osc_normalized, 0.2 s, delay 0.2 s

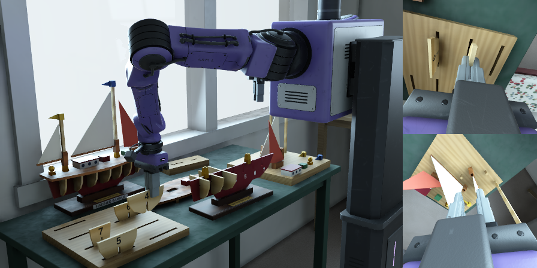R 524 -367 281, 0 0 -100, 81 -58 0, 24. L 408 335 115, 0 0 -100, -100 4 0, 5. Base. Camera -538 1189 598, 64 -73 -24, -75 -66 -2

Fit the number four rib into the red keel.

[0.000, 0.000, 0.000, 0.000, 0.000, 0.000, 0.48, -0.003, -0.214, 0.186, 0.003, -0.001, 0.342, 1.00, 0.000, 0.000, 0.000]
